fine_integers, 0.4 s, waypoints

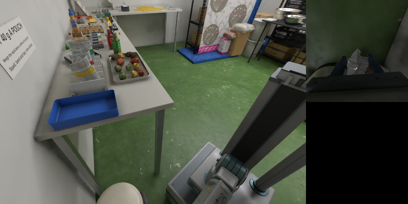R 674 -105 99, -1 0 -100, 100 -9 -1, 56. Base. Camera 526 -34 1236, -50 -56 -66, -75 66 0
67353,-10519,9866,-23171,-21099,78,5628,0,0,0

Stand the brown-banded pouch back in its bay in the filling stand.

67400,-10611,9202,-23522,-20957,326,5628,8,0,4
